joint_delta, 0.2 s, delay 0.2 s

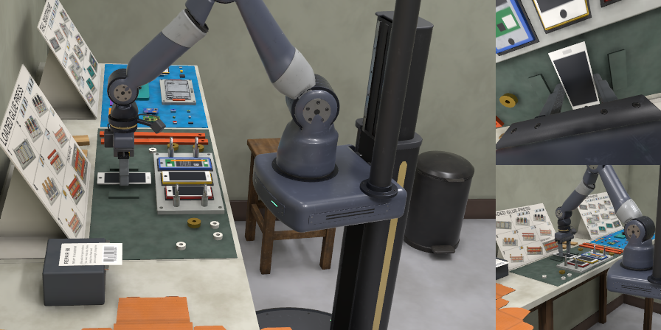R joints 15 43 92 0 46 -1, 486 -112 21, -1 0 -100, 24 97 0, 56. Torso joints 513. Base. Camera 894 1560 900, -36 -82 -44, -93 37 7

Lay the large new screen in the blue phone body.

R518431554500514482490 B500500500
